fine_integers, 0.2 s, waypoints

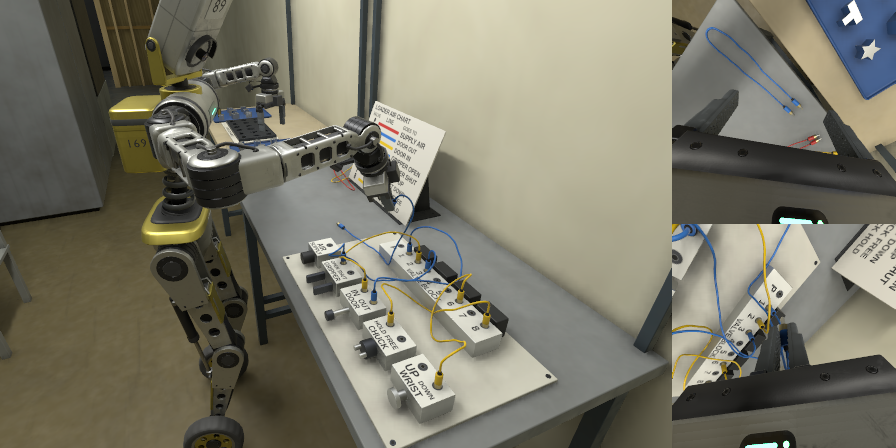R 524 -309 1078, 40 28 -87, 22 89 39, 11. L 260 440 1067, 0 0 -100, 64 77 0, 110. Base. Camera 282 -1121 1491, 12 86 -49, 99 -14 0
52370,-30935,107841,4279,26945,4994,1102,26030,43995,106696,10700,29532,11,11000,0,0,0

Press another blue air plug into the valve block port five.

55371,-35544,108133,3063,26511,3866,34,26024,43993,106689,10703,29535,11,11000,-4,0,0
